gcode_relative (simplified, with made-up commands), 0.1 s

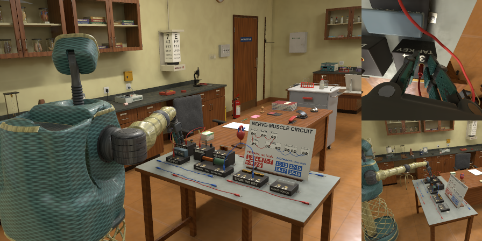R 1075 76 115, 27 -13 -95, 44 90 0, 22. Base. Camera -900 -942 817, 87 44 -24, 44 -90 -4

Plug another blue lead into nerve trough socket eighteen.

G91 G1 X-1.5 Y1.1 Z3.8
